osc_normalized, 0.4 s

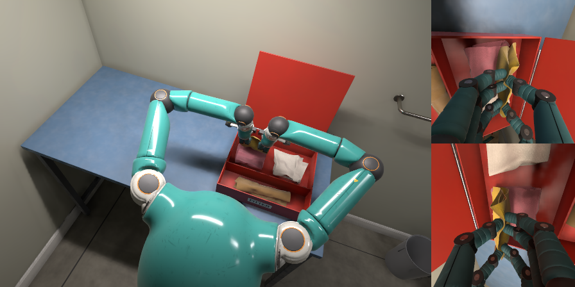R 506 -68 150, 38 12 -92, -92 -1 -38, 0, tips 0 -8 145, 12 9 145, -12 6 147. L 505 4 151, 37 -11 -92, 93 1 37, 0, tips 0 12 145, 12 -2 145, -12 0 146. Base. Camera -247 -54 1053, 59 15 -79, 34 -94 7

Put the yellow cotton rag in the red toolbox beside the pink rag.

[-0.066, -0.003, -0.070, -0.010, 0.069, -0.011, 1.00, 0.000, 0.000, 0.000, 0.000, 0.000, 0.000, 0.000, 0.000, 0.000, -0.060, 0.003, -0.073, -0.003, 0.040, -0.013, 1.00, 0.000, 0.000, 0.000, 0.000, 0.000, 0.000, 0.000, 0.000, 0.000, 0.000, 0.000, 0.000]
